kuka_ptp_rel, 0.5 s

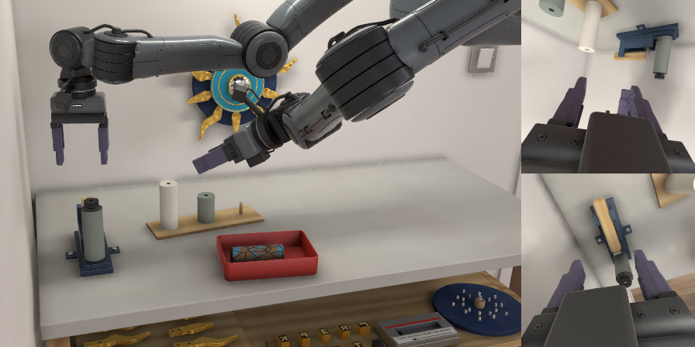R joints 46 -2 -9 50 44 -98 64, 651 -240 195, 0 0 -100, -98 17 0, 70. L joints 65 9 -119 102 16 -57 -99, 421 -165 196, 65 -55 -53, 65 76 1, 58. Torso joints 614. Base. Camera 717 964 609, -31 -88 -35, -95 32 3

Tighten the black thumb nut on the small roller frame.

END
